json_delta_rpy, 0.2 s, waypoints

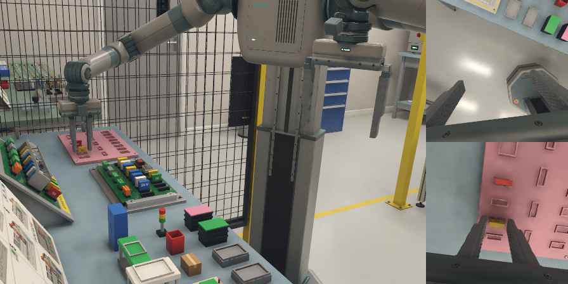R 431 -551 37, 0 0 -100, -86 50 0, 39. L 542 333 299, 0 0 -100, 0 -100 0, 128. Base. Camera 1381 531 514, -82 -48 -30, -52 86 4

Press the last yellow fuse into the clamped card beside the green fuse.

{"right": {"position": {"x": 0.1, "y": -0.2, "z": -0.6}, "rotation": {"roll": 0.3, "pitch": -0.4, "yaw": 0.0}, "grip": 0.00}, "left": {"position": {"x": -0.2, "y": 0.4, "z": -0.1}, "rotation": {"roll": 0.0, "pitch": -0.1, "yaw": 0.0}}, "base": {"forward": 0.0, "left": -0.2, "turn_left": 0.0}}
